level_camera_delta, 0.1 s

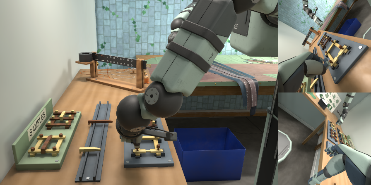R 144 331 1062, 1 100 0, -38 1 -92, 81, tips 13 -10 103, 18 89 104, 3 90 105, -11 90 102. L -20 358 562, -12 98 15, 5 16 -99, 0, tips 29 -54 86, 17 -35 54, 4 -34 54, -8 -32 49. Base. Camera 399, 0 34 94, 100 -1 0

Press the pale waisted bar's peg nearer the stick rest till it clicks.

R500500500 L500504500t500499500i500500500m500500500r500500500 B500500500
